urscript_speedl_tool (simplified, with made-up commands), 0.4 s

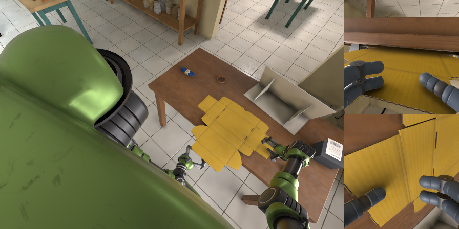R 581 878 267, -23 78 58, -52 -60 61, 44, tips 0 -30 129, 12 31 131, -12 31 131. L 175 858 211, 84 26 47, -49 0 87, 47, tips 0 33 129, 12 -31 131, -12 -31 131. Base. Camera 1680, 0 87 48, 100 0 0

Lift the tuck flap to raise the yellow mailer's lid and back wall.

right: speedl(in_tool([-0.003, 0.001, -0.002, -0.11, 0.01, 0.12]), a=5)
right: rq_move(141)
right: set_thumb([0.000, -0.007, -0.001])
right: set_index([0.000, 0.000, 0.000])
right: set_middle([0.000, 0.000, 0.000])
left: speedl(in_tool([-0.218, -0.011, 0.073, -0.21, 0.28, -0.07]), a=5)
left: rq_move(160)
left: set_thumb([0.000, 0.000, 0.000])
left: set_index([0.000, 0.000, 0.000])
left: set_middle([0.000, 0.000, 0.000])
set_base([0.000, 0.000, 0.000])
